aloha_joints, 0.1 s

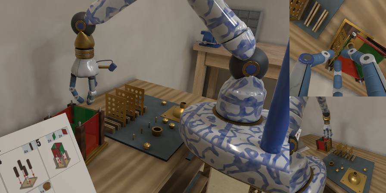R joints -19 37 8 90 -7 54 -70, 522 214 175, -1 -1 -100, -17 99 -1, 18, tips 0 -17 146, 15 9 147, -15 8 147. Torso joints 576. Base. Camera -58 820 542, 46 -80 -39, -85 -52 6
[-0.336, 0.654, 0.147, 1.571, -0.121, 0.939, -1.218, 0.12, 0.000, -0.017, 0.146, 0.015, 0.009, 0.147, -0.015, 0.008, 0.147, 0.576, 0.000, 0.000, 0.000]

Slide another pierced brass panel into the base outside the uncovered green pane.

[-0.278, 0.598, 0.136, 1.631, -0.107, 0.934, -1.246, 0.13, 0.000, -0.016, 0.146, 0.015, 0.009, 0.147, -0.014, 0.009, 0.147, 0.576, 0.000, 0.000, 0.000]
